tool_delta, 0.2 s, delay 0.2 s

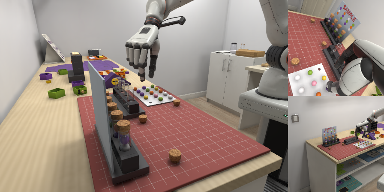R 9 165 688, -2 100 -3, -49 -4 -87, 27, tips 22 33 177, 21 101 178, 9 62 105, -14 57 94, -30 56 84. Camera 277, -1 35 94, 100 2 0

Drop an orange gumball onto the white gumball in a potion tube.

R494451541502501500499t500500500i500499500m500500500r500500499l500500500
